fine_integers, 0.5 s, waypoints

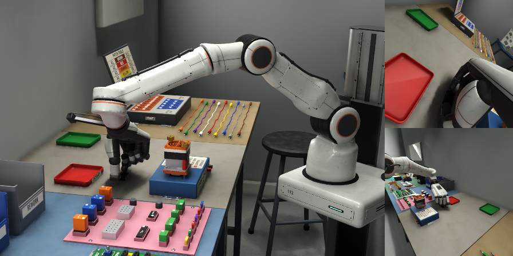R 597 -353 825, 0 0 -100, -82 -57 0, 24, tips 23 35 155, 24 98 156, 9 61 105, -14 57 94, -31 55 85. Base. Camera 1481 871 1434, -66 -69 -29, -73 69 1
59727,-35306,82540,-27820,14576,76,2359,2318,3483,15499,2359,9809,15647,914,6137,10516,-1392,5690,9351,-3062,5534,8484,0,0,0

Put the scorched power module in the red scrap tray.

59696,-35288,82263,-27822,14564,31,1552,2417,4083,15499,2459,9309,15647,916,6147,10470,-1394,5694,9348,-3038,5532,8497,7,2,0
